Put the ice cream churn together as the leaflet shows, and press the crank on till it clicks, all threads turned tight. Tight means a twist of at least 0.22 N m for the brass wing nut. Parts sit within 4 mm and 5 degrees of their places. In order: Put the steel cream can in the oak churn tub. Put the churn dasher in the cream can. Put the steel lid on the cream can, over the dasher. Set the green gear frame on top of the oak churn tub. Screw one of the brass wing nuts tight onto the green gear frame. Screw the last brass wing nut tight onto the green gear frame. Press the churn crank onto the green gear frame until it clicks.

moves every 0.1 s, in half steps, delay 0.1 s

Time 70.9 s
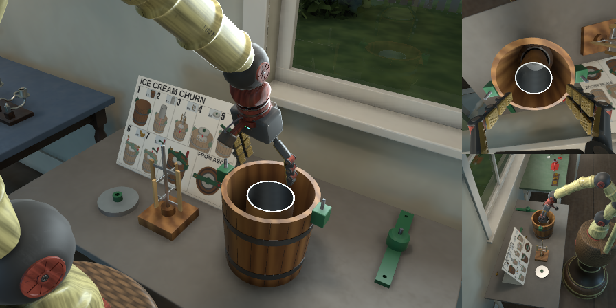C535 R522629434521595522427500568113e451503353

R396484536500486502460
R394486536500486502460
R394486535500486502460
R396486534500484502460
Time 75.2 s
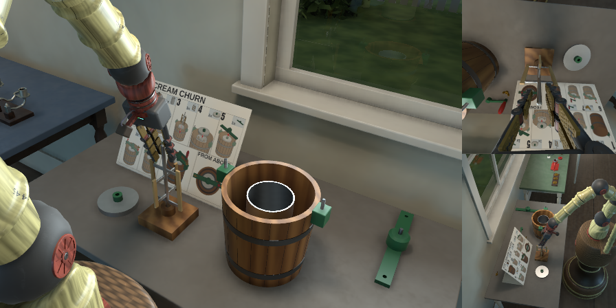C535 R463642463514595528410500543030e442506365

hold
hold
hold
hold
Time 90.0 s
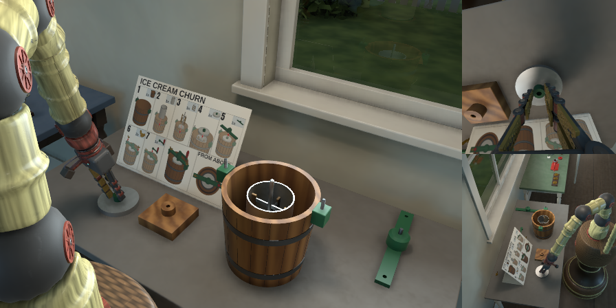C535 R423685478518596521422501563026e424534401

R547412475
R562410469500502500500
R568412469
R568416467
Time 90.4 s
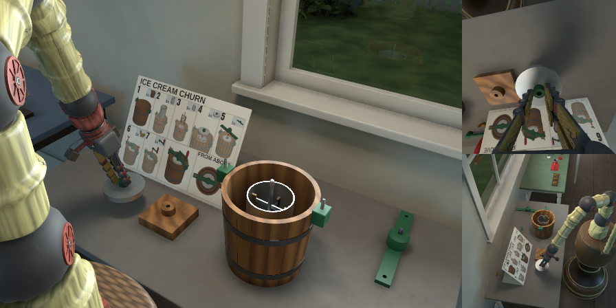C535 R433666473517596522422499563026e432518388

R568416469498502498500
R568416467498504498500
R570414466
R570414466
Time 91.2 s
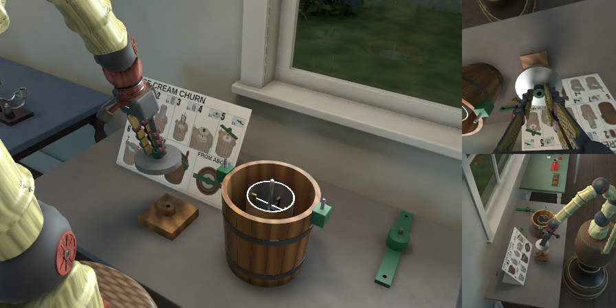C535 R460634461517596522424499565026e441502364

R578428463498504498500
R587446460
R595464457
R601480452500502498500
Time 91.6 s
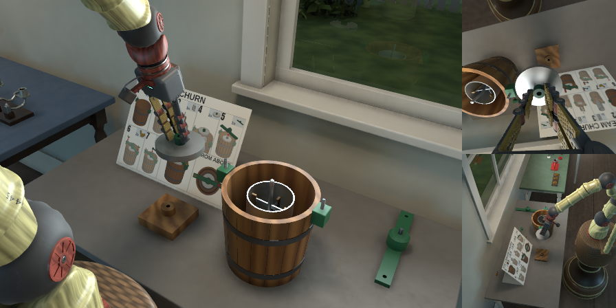C535 R478620453518596521425500566026e442496352

R602490450500504498500
R602494450500504498500
R602494452500504498500
R602494452
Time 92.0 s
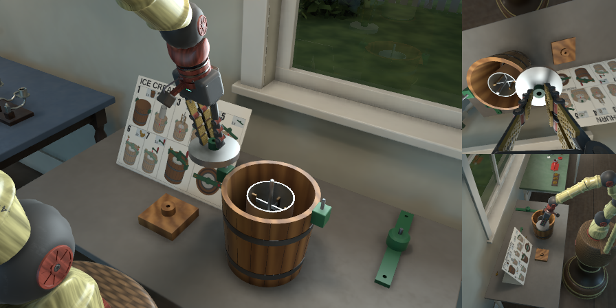C535 R499618443518596521426499567026e445496350

R601494452
R597496453500504498500
R587498458
R564508469
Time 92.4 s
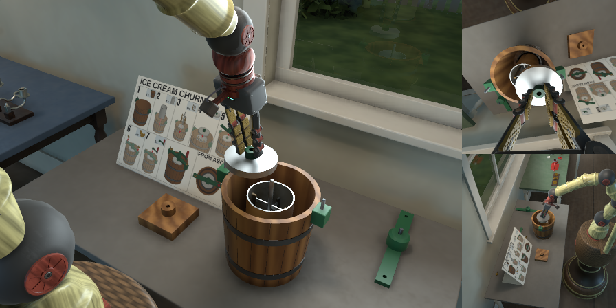C535 R519618434518596521427499569026e450496352

R540518481
R517528490
R503530496
R500520498
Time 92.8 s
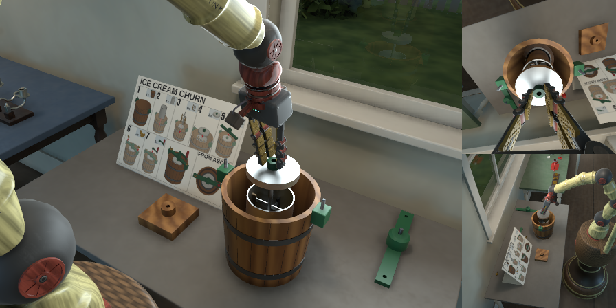C535 R527622431519596520428499569026e453497354

hold
hold
hold
hold
hold
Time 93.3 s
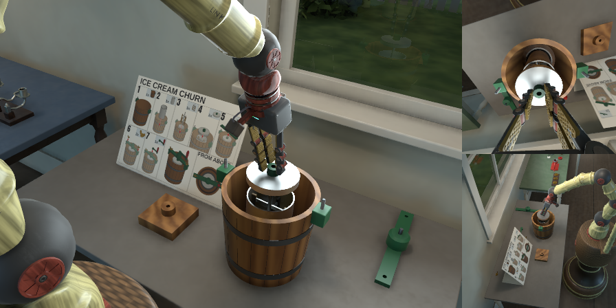C535 R527625431519596520428500569026e454498354

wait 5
R498498498
hold
hold
hold
R500510498
R500524498498500500500
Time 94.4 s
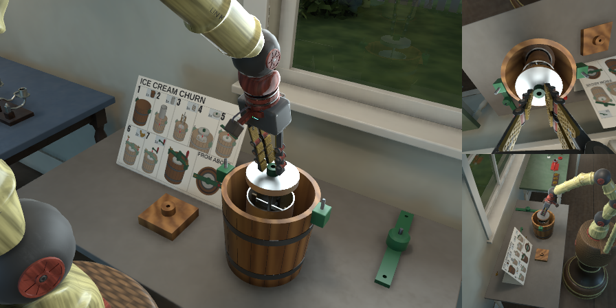C535 R527625431519596520428500569026e454498355

R498530498
R498526498
R498528498
R499532496
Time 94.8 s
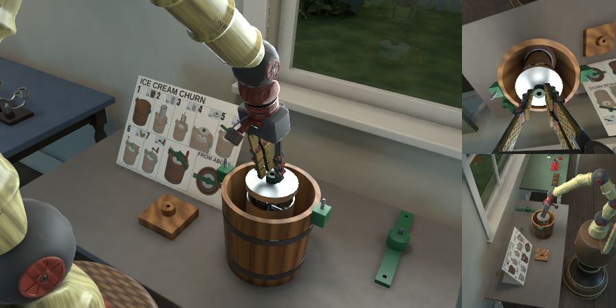C535 R527631431519596519428500569026e456499357

R500530498
R500524498
R498518498
R498516498
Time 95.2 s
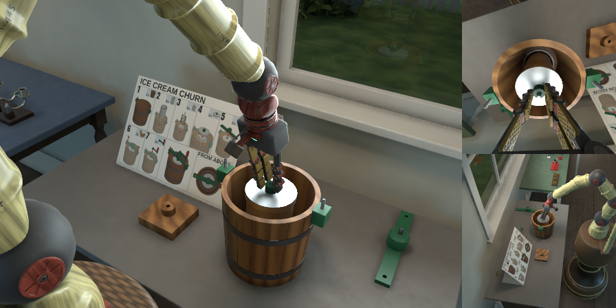C535 R527638431519596519428500569026e459502361

hold
R500502498
hold
hold
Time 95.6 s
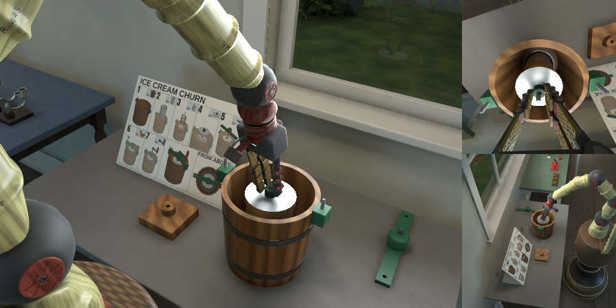C535 R526640431519596519428500569026e460502361

R500500498500500500524
hold
hold
hold
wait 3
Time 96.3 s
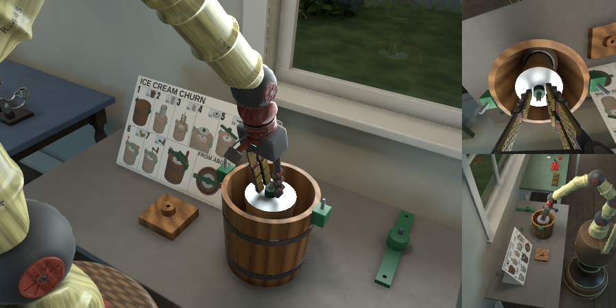C535 R527640431519596519428500569040e460502361

hold
hold
hold
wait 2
R500470498
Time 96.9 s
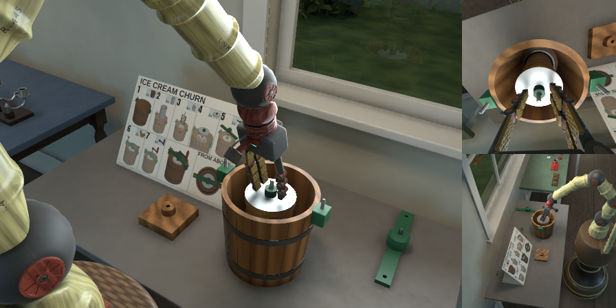C535 R527640431519596519428500569050e460502361

R502444498500502500528
R520426501500508498500
R545430504500516498500
R578450512500526500500
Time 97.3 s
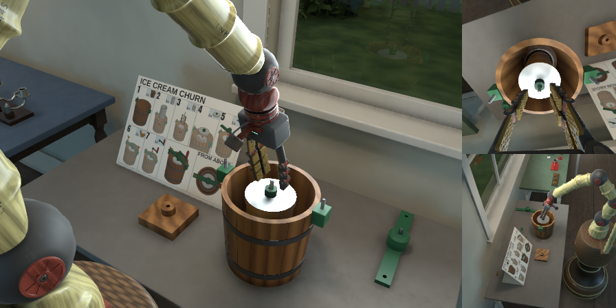C535 R528631431520596519429501571050e457500358

R603478514498534500500
R615496515498540498500
R613502513500540498500
R609512512501538496500
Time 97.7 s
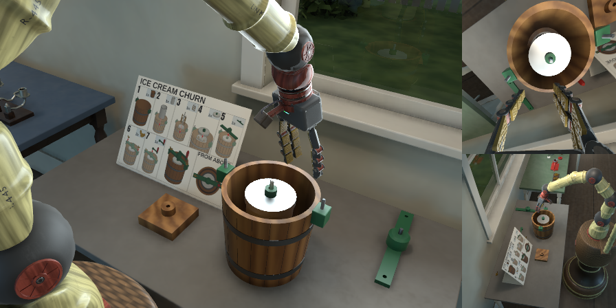C535 R547625434523596513447502585071e467502365

R602528510501536496500
R596548511501534494500
R588564512501532494500
R582572511501530494500
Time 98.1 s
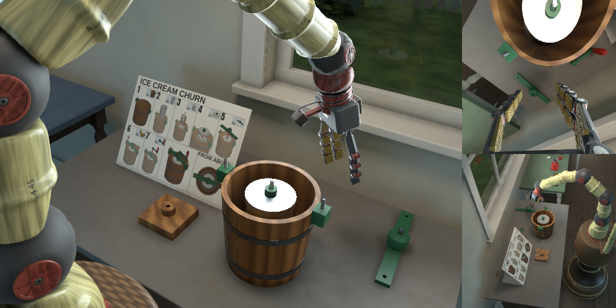C535 R570631437527596506471502596078e482510374

R582572511501528492500
R582572509503528492500
R580572511503528492500
R574566510503526492500
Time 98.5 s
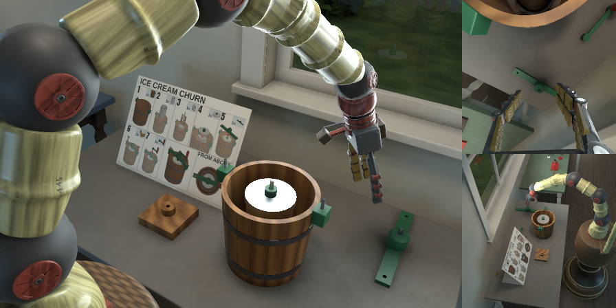C535 R588647440531595500493502600078e496525384

R566560509503522494500
R551550505503516494500
R537544503501512496500
R525538503501506496500
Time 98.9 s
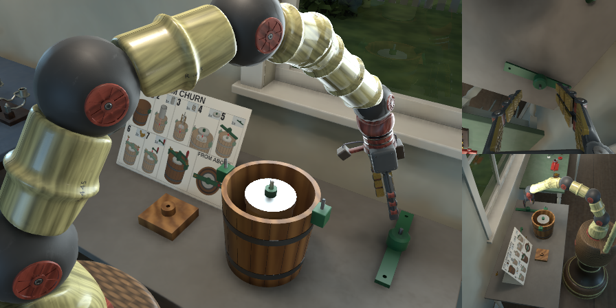C535 R602661442534594496509501600078e507539390

R518534500
R508520499502500498500
hold
hold
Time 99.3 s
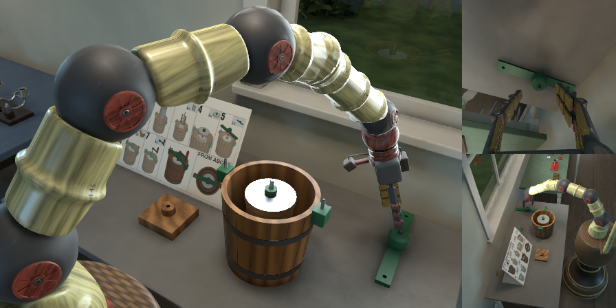C535 R607668442535594495513500599078e511546392

hold
hold
hold
hold
R496496501
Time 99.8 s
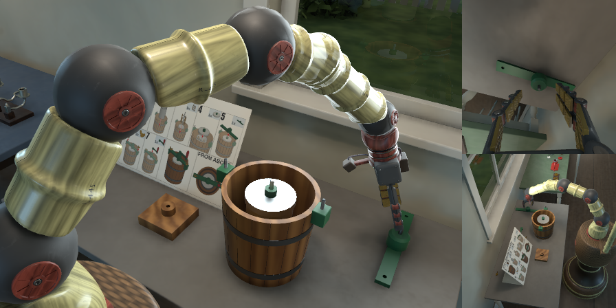C535 R607668442535594495512500599078e511546392

hold
hold
hold
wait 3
R506516497500502500496
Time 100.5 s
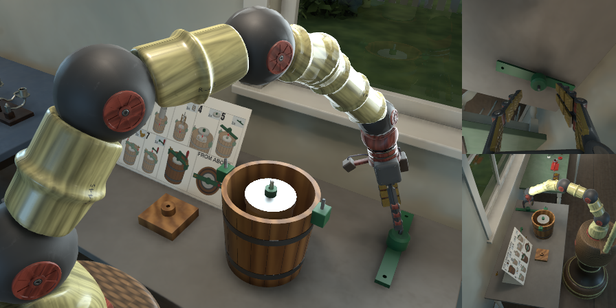C535 R606668442535594495512500599078e511546392

R514538496
R520560495498500500500
R522562495
R518554496500500498500
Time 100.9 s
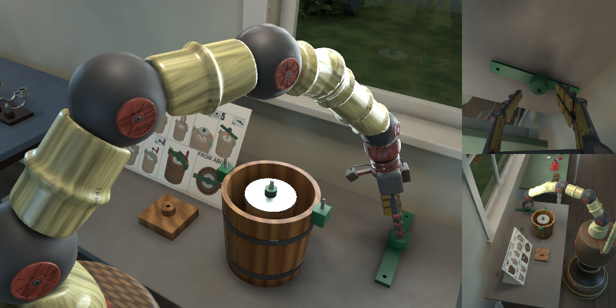C535 R610678442534594494513501599078e514552393

R514536496
R508524497
R506522497
R504512499
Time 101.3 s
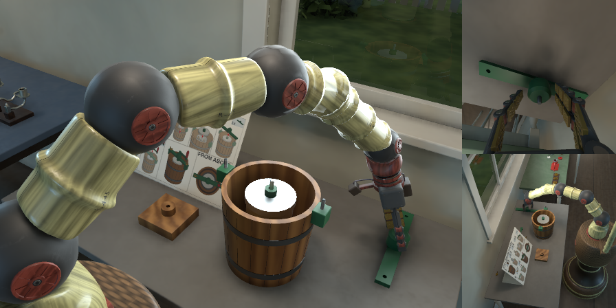C535 R613687441535594494513501599074e518562394

hold
hold
R496496499500500500460
R496496499500500500460
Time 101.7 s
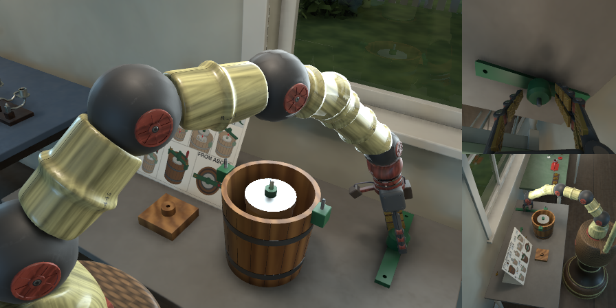C535 R614688441535593494513501599074e519562394

R498496498500500500460
hold
hold
R498496500500500500460
R498496500500500498460
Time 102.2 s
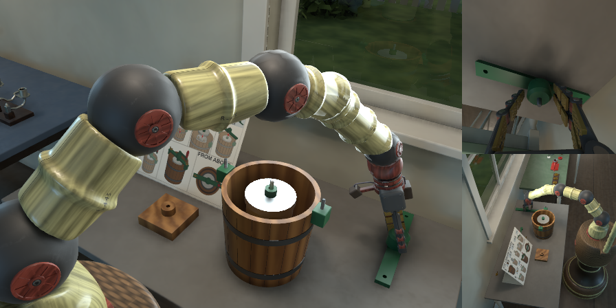C535 R614688441535594494513501599060e519562394

R496496499500500498460
R496496499500500500490
R496496499500500500490
R498496498500500500490
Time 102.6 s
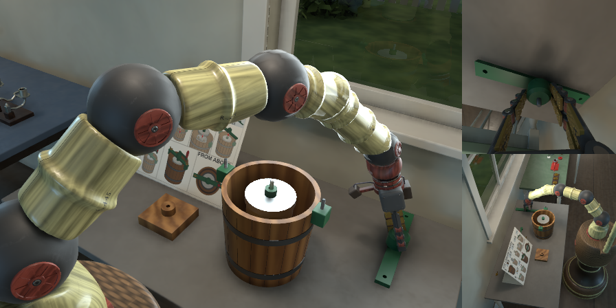C535 R614688441535593494513501599053e519562395

hold
hold
hold
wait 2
R494472499
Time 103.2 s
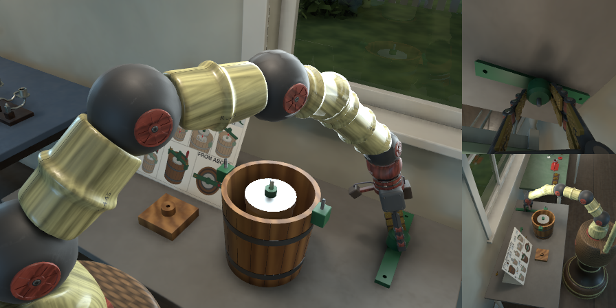C535 R614688441535593494513501599053e519562395

R490446497500496502500
R471412498500484502500
R449392495500474502500
R435390495501470504500
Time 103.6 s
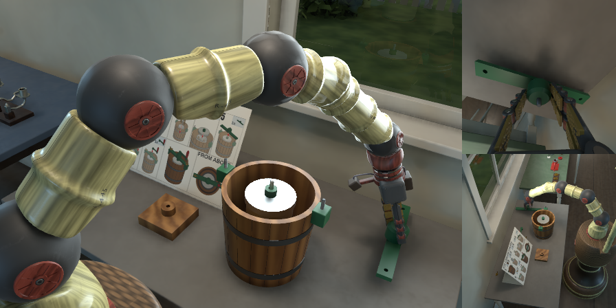C535 R610678440534594497506501600053e516554392

R432396493499470506500
R435402495497468506500
R435404495497468504500
R435402495499468504500
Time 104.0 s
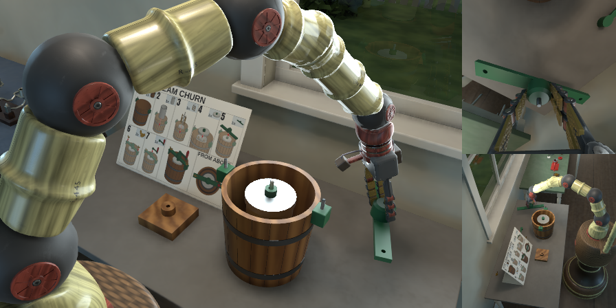C535 R594656439530595504480502598053e502530384

R432400493499468504500
R432398493499468504500
R432400493501468504500
R434402493501466504500
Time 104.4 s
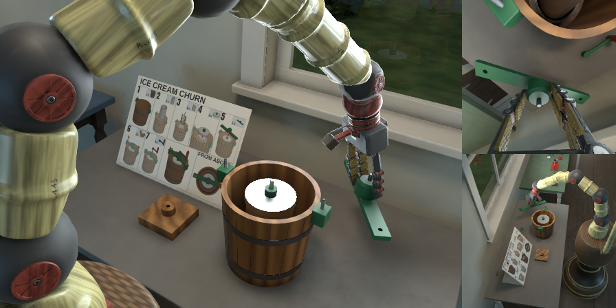C535 R582640437526596510460502592053e493518378

R432404493500466502500
R428410493502464502500
R424420492502464502500
R424438490502462500500
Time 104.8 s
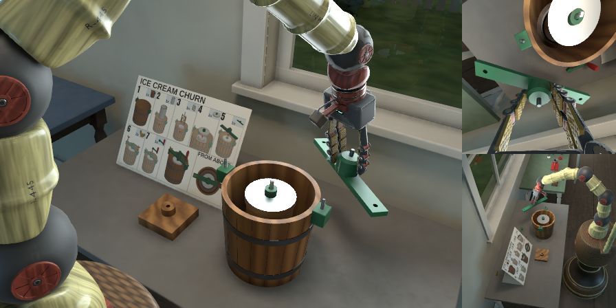C535 R565621435520596518435500576053e477504367

R424454492502462500500
R424466492504462499500
R425468494506464497500
R424468492505464495500
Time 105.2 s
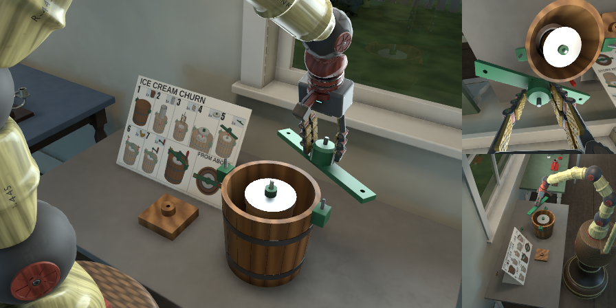C535 R550615434516595525417499556053e466498359

R422468490505462495500
R422468490506462497500
R426470492506464497500
R434478493504468497500
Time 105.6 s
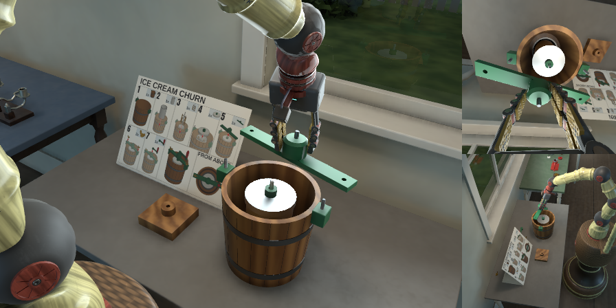C535 R534610432511594533405500532053e454495351

R447490493504474497500
R469508496502484498500
R490518499
R498514498
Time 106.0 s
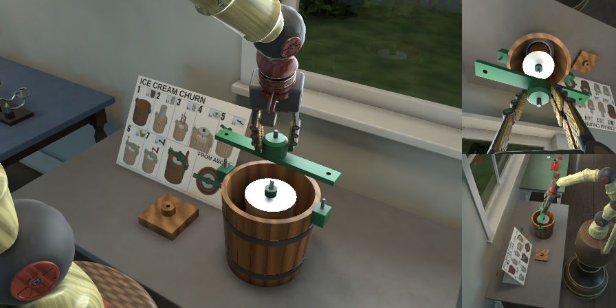C535 R527612431508593535402501520053e451495349

Re502512502
hold
R497490496502500500500
hold
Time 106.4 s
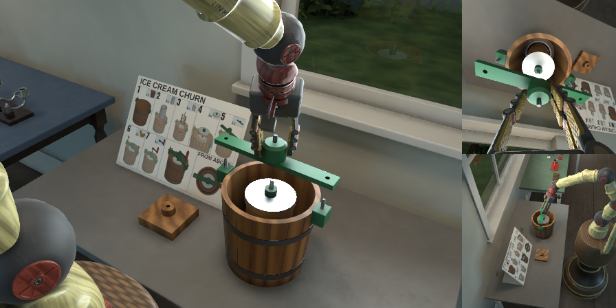C535 R527614431508593535402501520053e451496349

R500494498
hold
hold
hold
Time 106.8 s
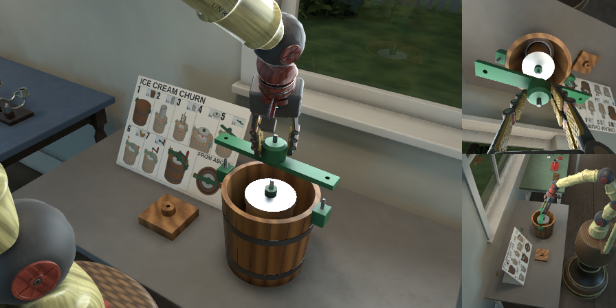C535 R527614431508593535402501520053e451496349

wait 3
R499512496500498500500
R499530496
R499540496
R500532498
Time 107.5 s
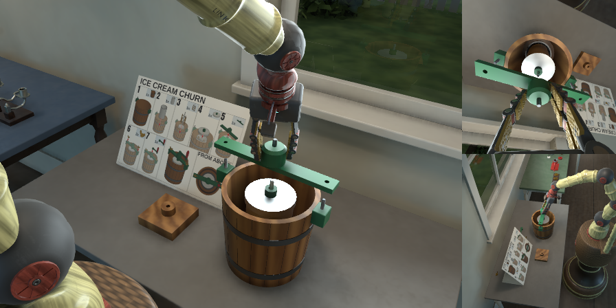C535 R527618431507593535402500519053e453497350

R497516496
hold
hold
R499492496
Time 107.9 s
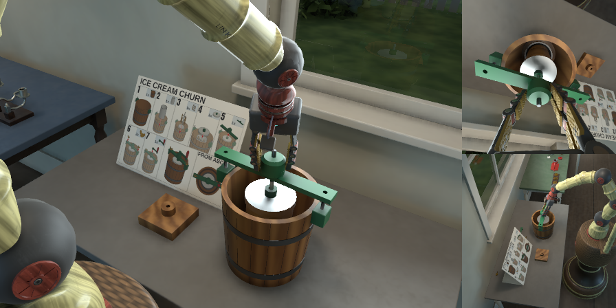C535 R527623431507593535402500519053e455498352

R500496498
R500504498
R499512496
R499516496500502498500
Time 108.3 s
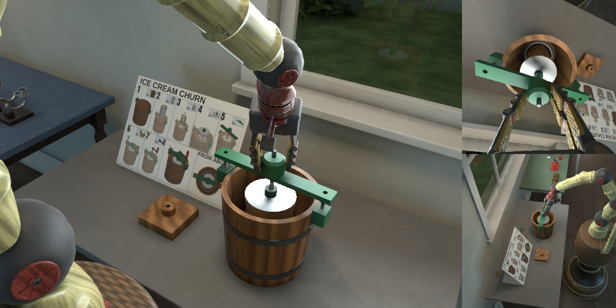C535 R527624431507593535402500519053e455498352

R497518496
R497522496500500500500
R498522498
R500510498
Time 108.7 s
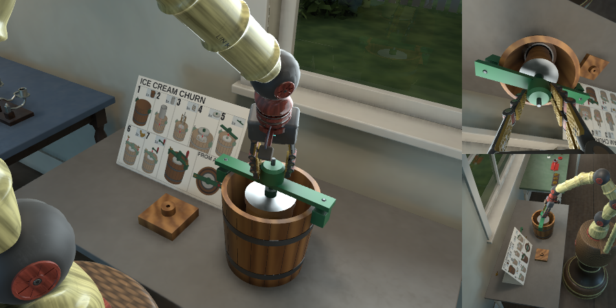C535 R527629431508593535402501520053e457500354

hold
hold
hold
hold
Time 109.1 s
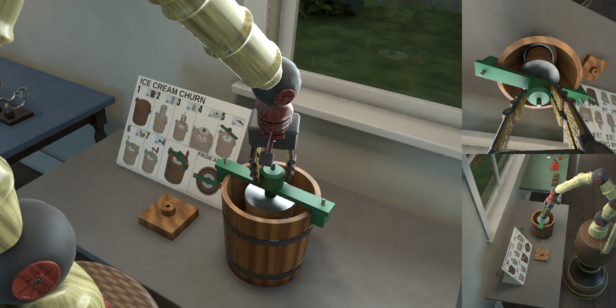C535 R527631431508593535402501520053e458501355

R500498498500500500521
hold
hold
hold
hold
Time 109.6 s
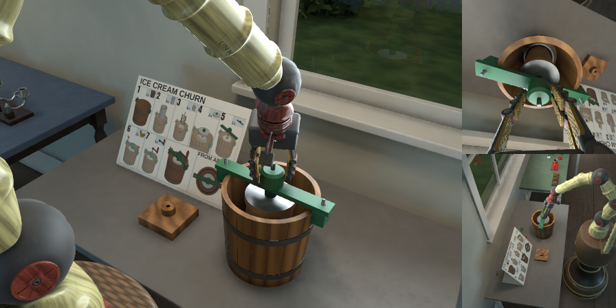C535 R527631431508593535402501520059e458501355

hold
hold
hold
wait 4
R499478496
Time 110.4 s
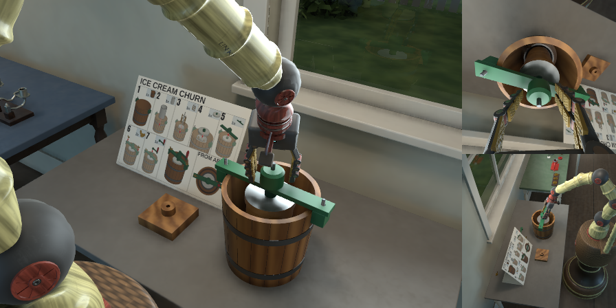C535 R527631431508593535402501520074e458501355

R499456496
R500434498
R498424498
R498434500
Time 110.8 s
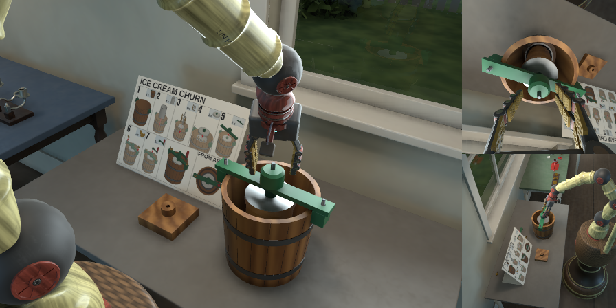C535 R527622431508593535402501520074e453497351

R498452500
R500474500
hold
hold
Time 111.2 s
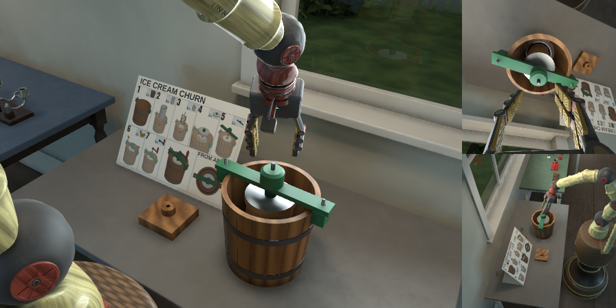C535 R527614431508593535402501520074e451496349

hold
hold
B501506500
B503516500
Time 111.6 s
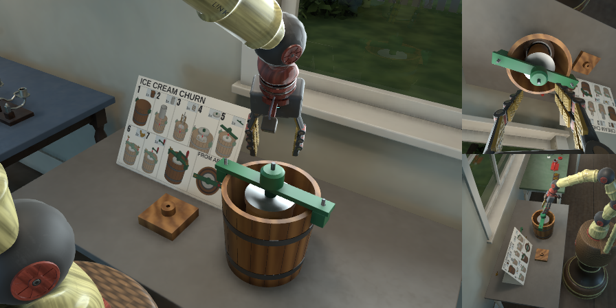C535 R527614431508593535402501520074e452496349

B505528500
B507539500
B509548501
B511556501
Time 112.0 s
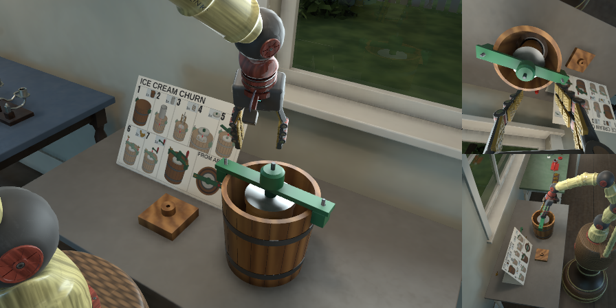C535 R517614439507593535402500520074e443496356

B512562501
B512566500
B512567500
B512566501
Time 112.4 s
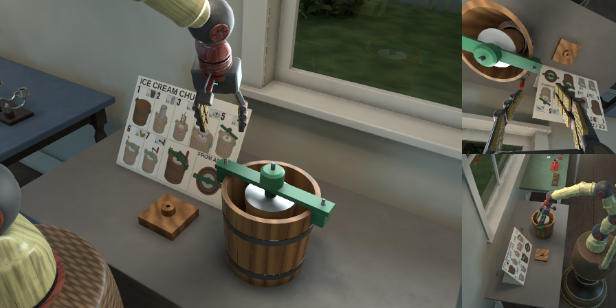C535 R494614459508593535402501519074e418496377

B511563501
B510558501
B509550500
B508542500
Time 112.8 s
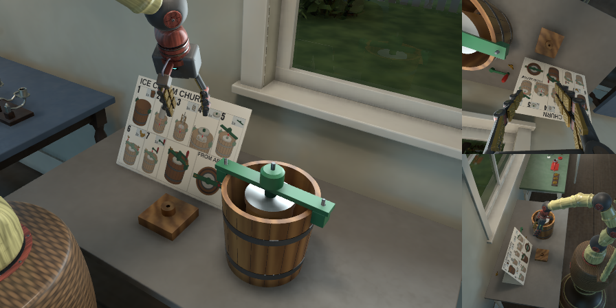C535 R476614474508593535402501519074e403496390

B506532500
B504520500
B502508500
hold
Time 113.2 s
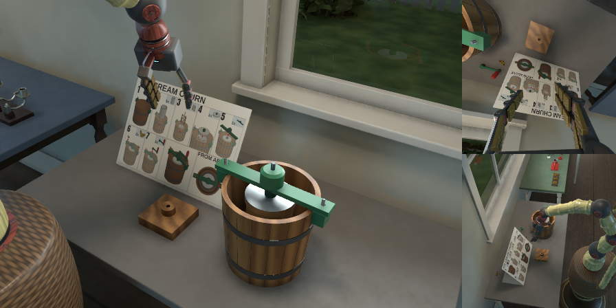C535 R467614482508593535402501519074e392496399

hold
hold
hold
hold
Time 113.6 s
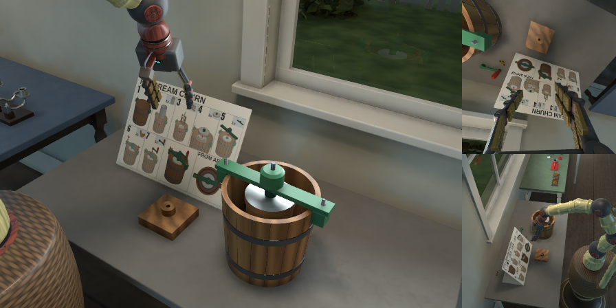C535 R467614481508593535402501519074e392496399

hold
hold
R500470498
R499446506500498500468
